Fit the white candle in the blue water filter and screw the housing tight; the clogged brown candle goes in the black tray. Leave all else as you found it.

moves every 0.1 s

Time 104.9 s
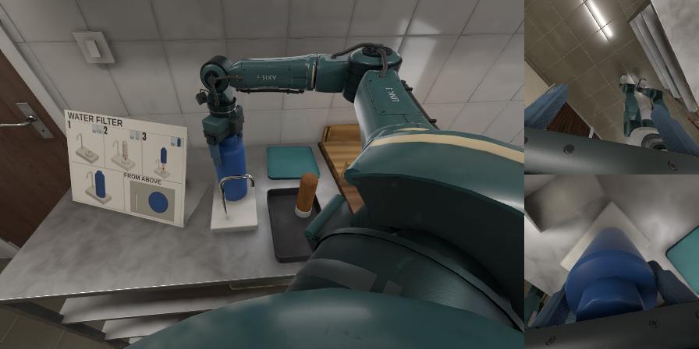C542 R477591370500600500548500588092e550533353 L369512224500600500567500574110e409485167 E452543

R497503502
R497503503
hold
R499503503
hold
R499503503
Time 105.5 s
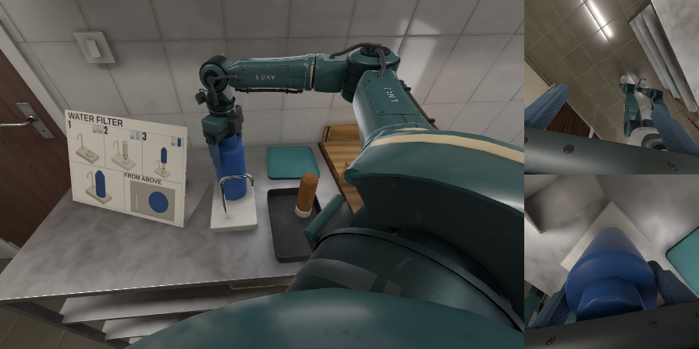C542 R476591371500600500548500588092e549533353 L369512224500600500567500574110e409485167 E452543

hold
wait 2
R500504502500507500500
R500504502500517499500
R501504502500528499500
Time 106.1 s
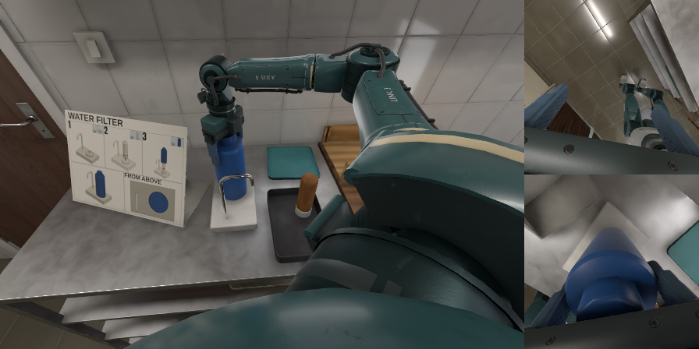C542 R476591371500600500558500581092e549533353 L369512224500600500567500574110e409485167 E452543

R501504502500537500500
R501504502500546500500
R501504502500554500500e499498500
R501504502500557500500
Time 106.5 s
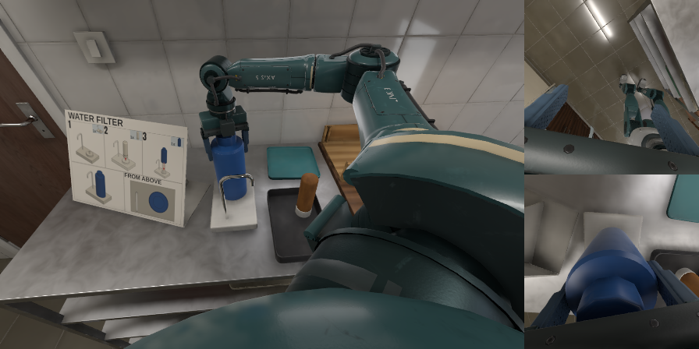C542 R476591371500600500592500538092e549533353 L369512224500600500567500574110e409485167 E452543

R501504502500558500500
R501504501500559500500
R501504501500559500500
R501504501500558500500e500499500
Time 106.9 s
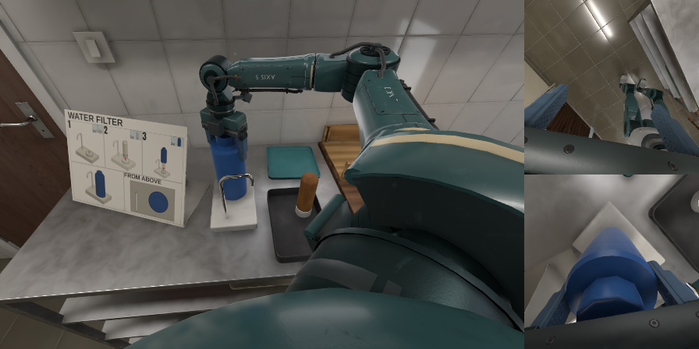C542 R476591371500600500583500444092e549533353 L369511224500600500567500574110e409485167 E452543

R501504501500558500500e499497500
R501504501500558500500e499497500
R501504501500559500500
R501504501500558500500
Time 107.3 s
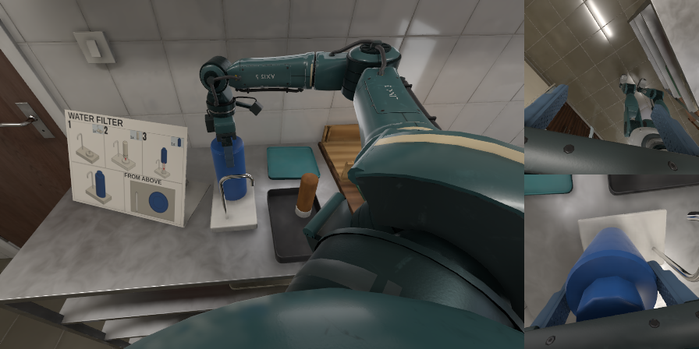C542 R477592371500600500510500401092e549532353 L369512224500600500567500574110e409485167 E452543

R501504501501558500500
R501504501501558500500
R501504501501559500500e500500500
R501504501501558500500e499498500
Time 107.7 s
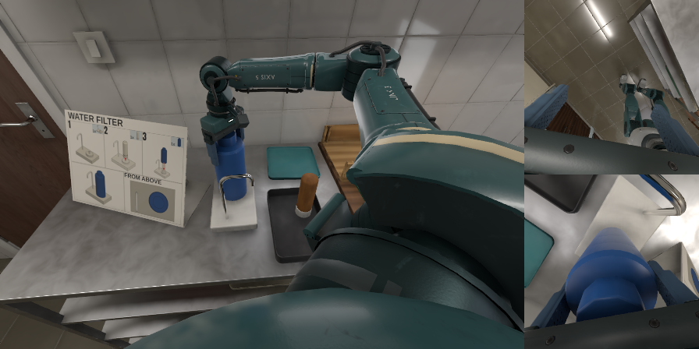C542 R477592371500600500431500428092e549532353 L369512224500600500567500574110e409485167 E452543

R500504501501558500500e499498500
R500504501501559500500e499498500
R501504501501559500500
R501504501500559500500
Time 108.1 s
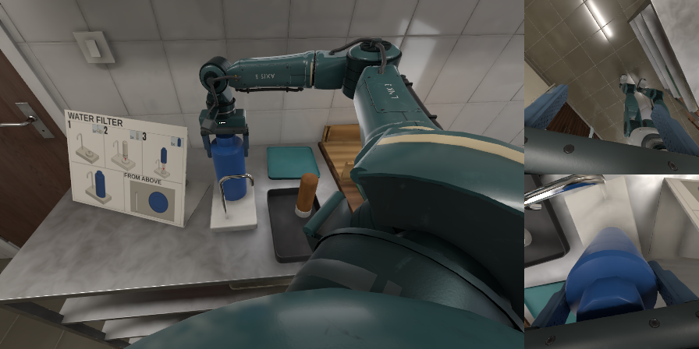C542 R476592371500600500400500508092e549531353 L369512224500600500567500574110e409485167 E452543

R501504501500558500500
R500504501500558500500
R500504501500559500500e499498500
R500504501500559500500e499498500
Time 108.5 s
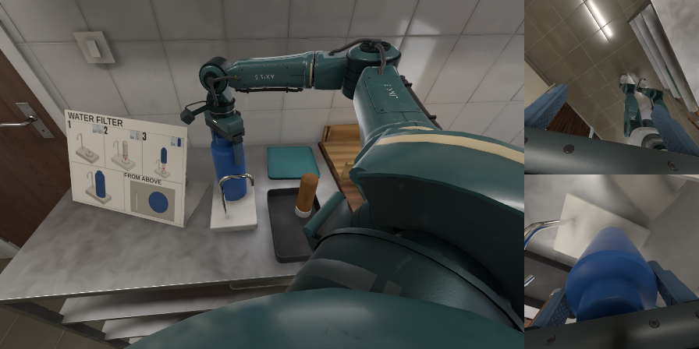C542 R476592371500600500442500581092e549531353 L369512224500600500567500574110e409485167 E452543

R500504502500554500500e499499500
R501504502500534500500e499499500
hold
hold
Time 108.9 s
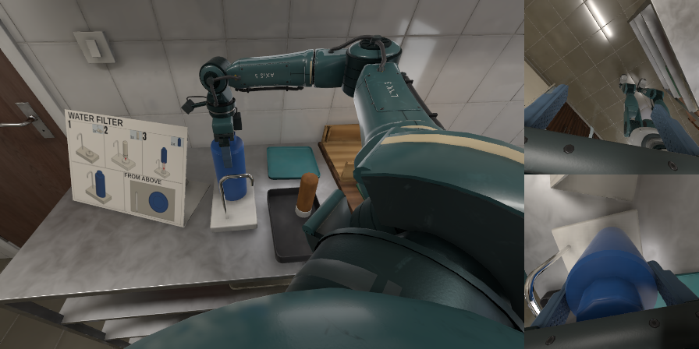C542 R476592371500600500489500599092e549530353 L369512224500600500567500574110e409485167 E452543

R500504501500501500500
hold
hold
R500500501
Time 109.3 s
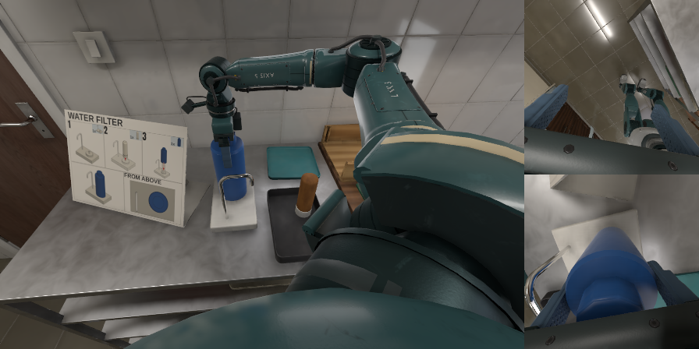C542 R476592371500600500490500599092e549530353 L369512224500600500567500574110e409485167 E452543

hold
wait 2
R500499500
hold
hold
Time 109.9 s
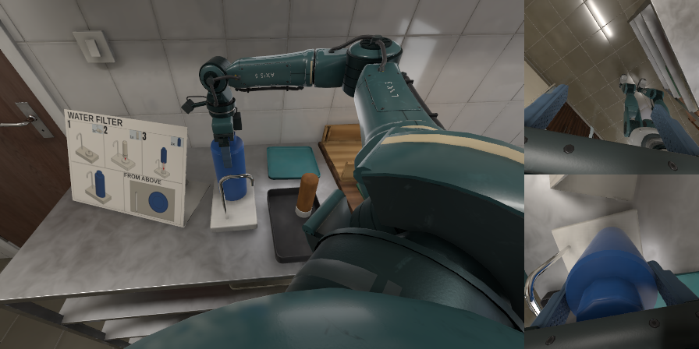C542 R476592371500600500490500599092e549530353 L369511224500600500567500574110e409485167 E452543

hold
R500499500500500500514
R500500500
hold
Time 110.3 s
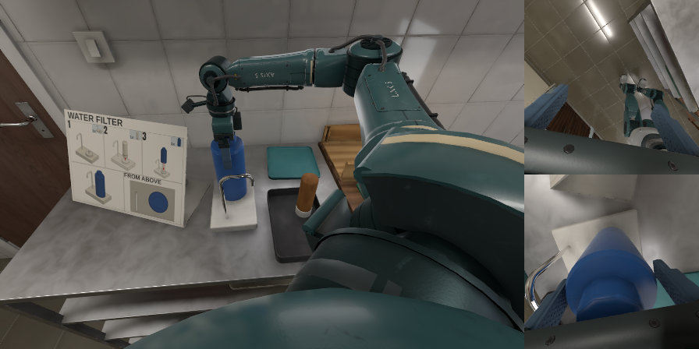C542 R476592371500600500490500599106e549530353 L369511224500600500567500574110e409485167 E452543

hold
hold
R500503500500485500500
R501506501500463500500
R501506501500449500500
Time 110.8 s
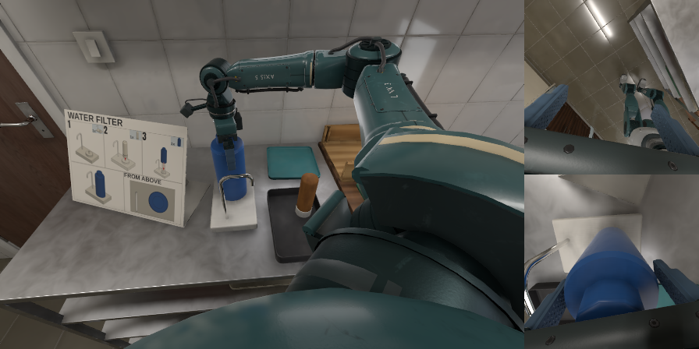C542 R477593371500600500464500593106e549531353 L369512224500600500567500574110e409485167 E452543

R500503501500445500500
R500501500500444500500e499499500
R500500500500444500500
R500500500500444500500
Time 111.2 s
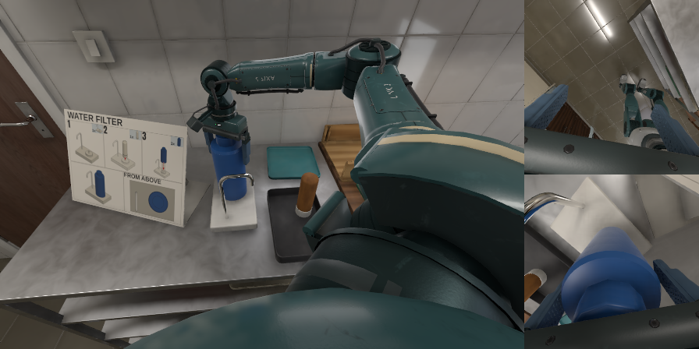C542 R477594371500600500406500535106e549531353 L369511224500600500567500574110e409485167 E452543

R500500500500445500500
R500500500500444500500
R500500500500444500500e500499500
R500500500500445500500
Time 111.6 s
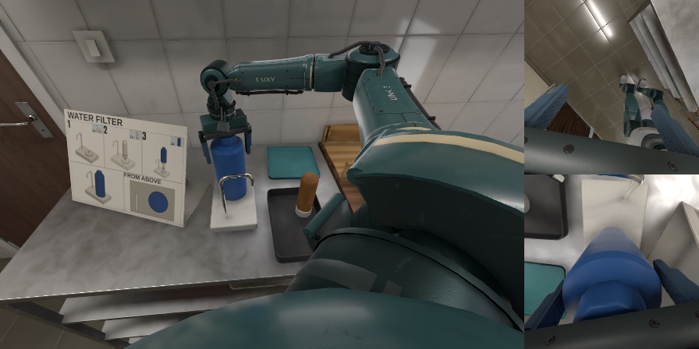C542 R477594371500600500412500453106e549532353 L369511224500600500567500574110e409485167 E452543

R500500500500445500500
R500501500500444500500
R500500500500445500500
R500500500500444500500e499499500
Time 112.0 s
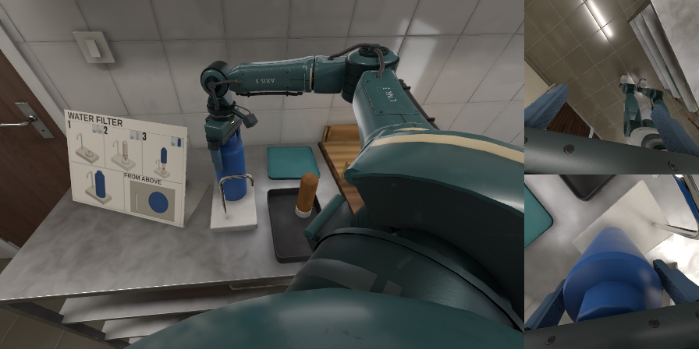C542 R476594371500600500476500403106e549533353 L369512224500600500567500574110e409485167 E452543

R501500500500444499500
R500499500500444500500
R500500500500445500500
R500500500500445500500
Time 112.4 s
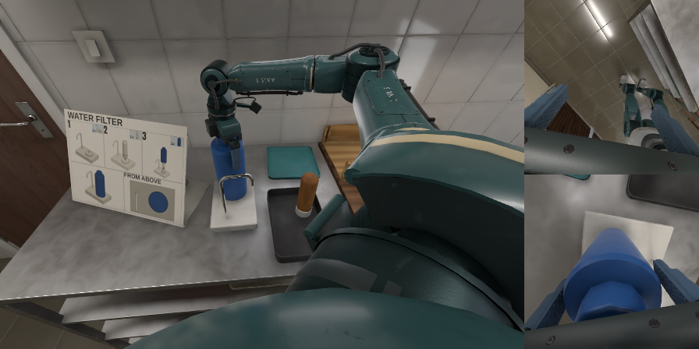C542 R477594371500600500548500412106e549533353 L369511224500600500567500574110e409485167 E452543

R500501500500444499500e499498500
R500500500500453499500
R500500500499468500460
R500500500499482500460
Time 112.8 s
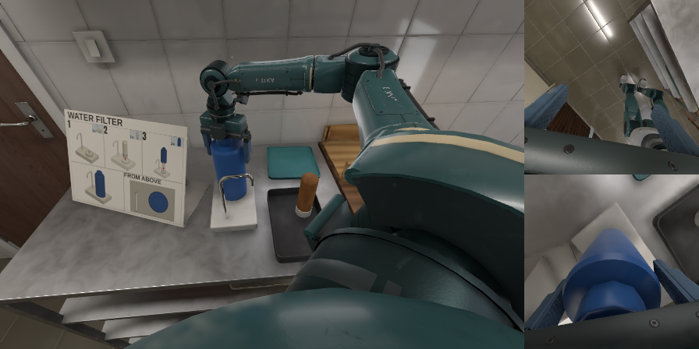C542 R477594371500600500596500472106e549533353 L369511224500600500567500574110e409485167 E452543

R500500500500493500460
R500500500
hold
hold
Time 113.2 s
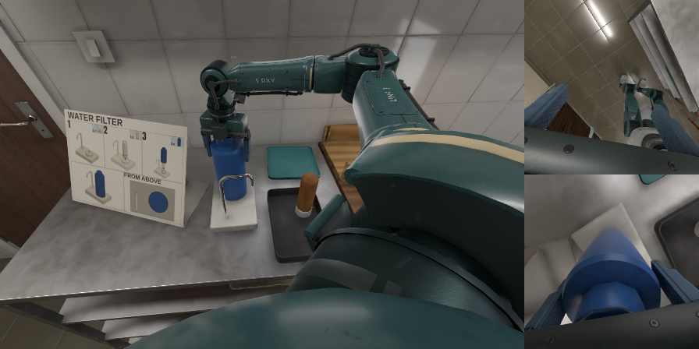C542 R477594371500600500598500478096e549533353 L369511224500600500567500574110e409485167 E452543

R500500500500501500460
R500500500500500500490
R500500500500500500490
R500500500500515500490
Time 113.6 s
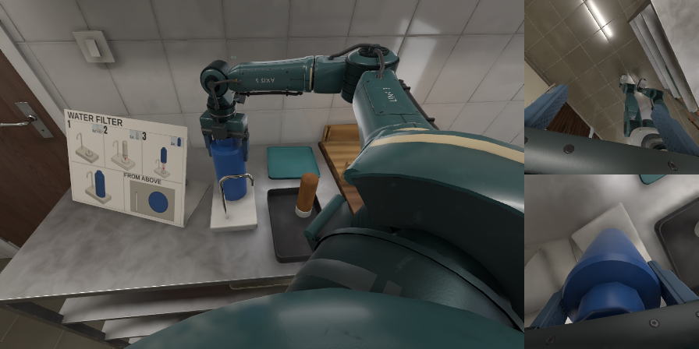C542 R477594371500600500598500478092e549533353 L369511224500600500567500574110e409485167 E452543

R500500500500539500500
R500501500500554500500
R500501500500557500500e499497500
R500501500500558500500
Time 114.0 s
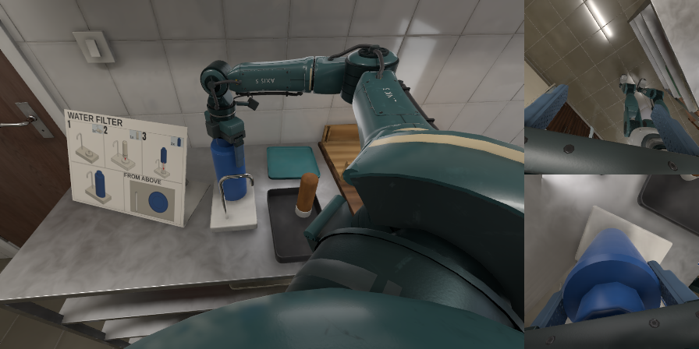C542 R477594371500600500560500420092e549533353 L369512224500600500567500574110e409485167 E452543

R500501501501559500500
R500501501501558500500
R499501501501558500500e499499500
R499501501501558500500
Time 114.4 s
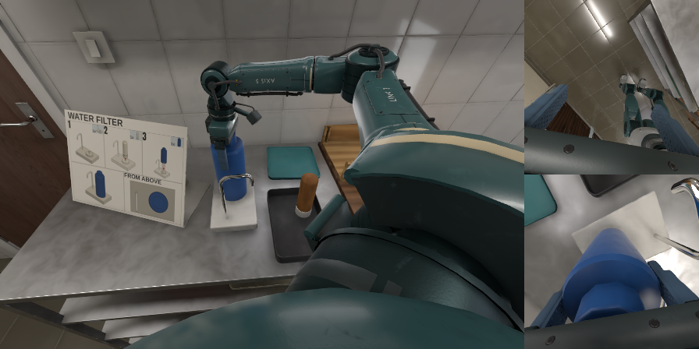C542 R477594371500600500487500401092e549533353 L369512224500600500567500574110e409485167 E452543

R499501502501559500500
R500501502501558500500e499498500
R500501502501558500500
R500501502501558500500
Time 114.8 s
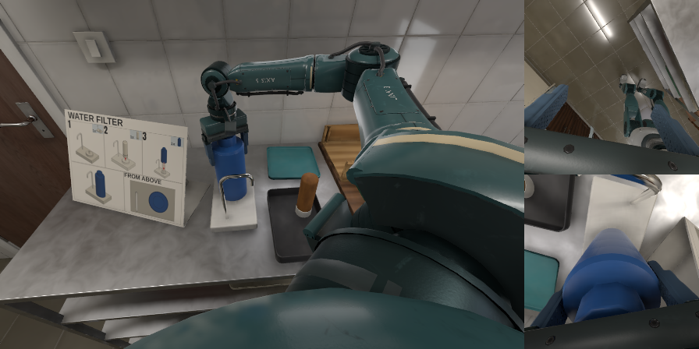C542 R477594371500600499410500456092e549532353 L369512224500600500567500574110e409485167 E452543

R500501502501558499500e498497500
R500501503501559499500
R501501503501558499500
R501501503501557499500
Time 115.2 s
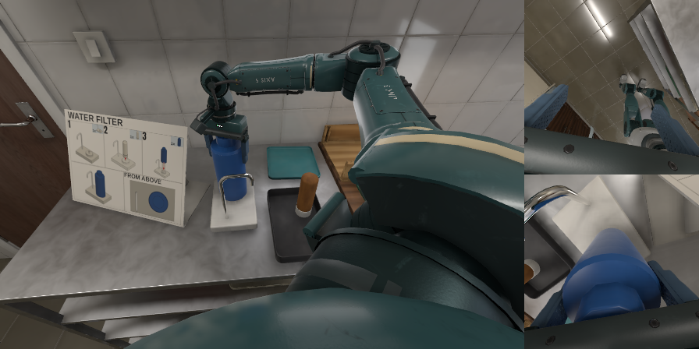C542 R476594371500600500405500531092e549532353 L369511224500600500567500574110e409485167 E452543

R501501502501558499500e499498500
R501501502501559499500
R501501502500558499500
R502501502500543499500e498497500
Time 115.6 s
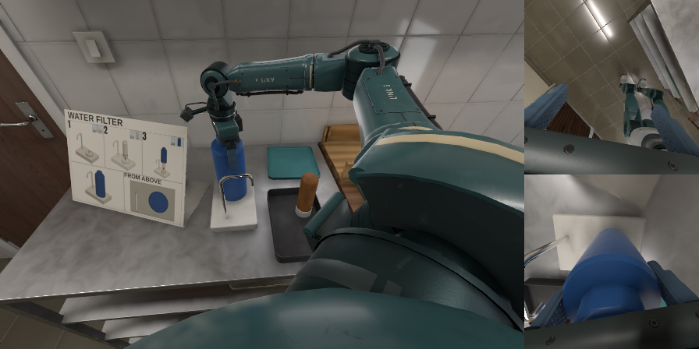C542 R476594371500600500474500597092e549532353 L369512224500600500567500574110e409485167 E452543

R502501502500519499500
hold
hold
R500500500500500500500
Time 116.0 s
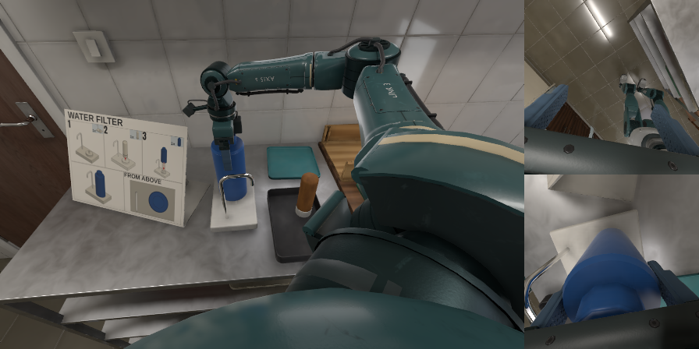C542 R476594371500600500490500600092e549530353 L369511224500600500567500574110e410485167 E452543

hold
hold
hold
R501500501500500500514
hold
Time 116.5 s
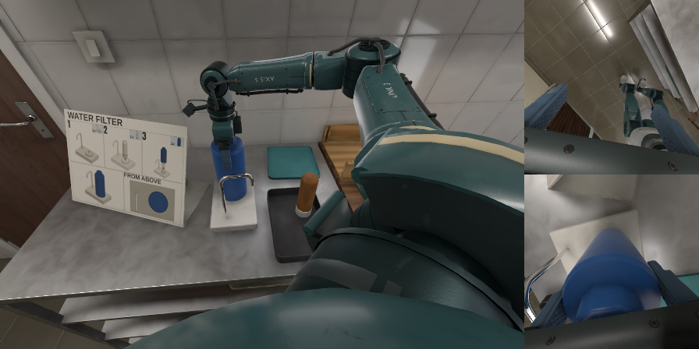C542 R476594371500600500491500600096e549530353 L369511224500600500567500574110e409485167 E452543

R500500500
hold
R500500500500497500500
R501500500500478499500
